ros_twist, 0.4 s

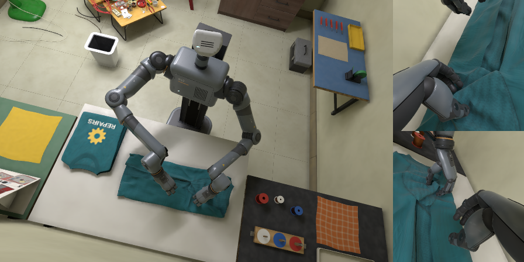R 611 75 110, 5 10 -99, 45 88 11, 26, tips 17 25 123, 25 68 125, 6 68 124, -14 68 121. L 587 259 32, -5 3 -100, -85 53 6, 37, tips 17 -20 124, 26 -74 125, 6 -74 124, -15 -74 121. Base. Camera 781 128 1324, -40 -2 -92, -35 93 13

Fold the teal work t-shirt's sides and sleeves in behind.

right_twist: {linear: {x: 0.000, y: 0.000, z: 0.000}, angular: {x: 0.00, y: 0.00, z: 0.00}}
right_gripper: {position: 0.027}
right_thumb: {thumb_x: 0.000, thumb_y: 0.000, thumb_z: 0.000}
right_index: {index_x: 0.000, index_y: 0.000, index_z: 0.000}
right_middle: {middle_x: 0.000, middle_y: 0.000, middle_z: 0.000}
right_ring: {ring_x: 0.000, ring_y: 0.000, ring_z: 0.000}
left_twist: {linear: {x: -0.002, y: 0.003, z: -0.002}, angular: {x: 0.00, y: 0.00, z: 0.00}}
left_gripper: {position: 0.026}
left_thumb: {thumb_x: -0.001, thumb_y: -0.014, thumb_z: 0.001}
left_index: {index_x: -0.001, index_y: 0.013, index_z: 0.000}
left_middle: {middle_x: 0.000, middle_y: 0.013, middle_z: 0.000}
left_ring: {ring_x: -0.001, ring_y: 0.011, ring_z: 0.000}
cmd_vel: {linear: {x: 0.000, y: 0.000}, angular: {z: 0.000}}
